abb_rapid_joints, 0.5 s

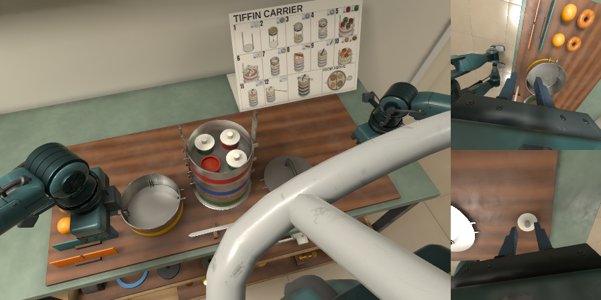R joints 90 72 -110 100 -94 70 26, 418 -403 62, 0 0 -100, 5 -100 0, 34. L joints 122 56 -124 118 103 -76 -42, 397 247 195, 0 -1 -100, 99 -12 0, 36. Torso joints 455. Base. Camera 129 99 748, 52 -18 -83, -35 -94 -2
T_ROB_R: MoveAbsJ [90.0,72.5,-110.3,100.3,-93.9,70.2,25.5], vmax, fine, tool0;
T_ROB_R: g_MoveTo 34.3;
T_ROB_L: MoveAbsJ [122.2,56.3,-124.3,118.2,102.6,-75.7,-41.9], vmax, fine, tool0;
T_ROB_L: g_MoveTo 36.3;
Set_torso [455.3];
Set_base [0.0,0.0,0.0];

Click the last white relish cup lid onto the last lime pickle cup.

T_ROB_R: MoveAbsJ [89.9,73.0,-110.8,100.0,-93.9,69.7,25.6], vmax, fine, tool0;
T_ROB_L: MoveAbsJ [122.3,56.3,-124.3,118.2,102.7,-75.8,-41.9], vmax, fine, tool0;
Set_base [-0.2,-0.2,0.0];
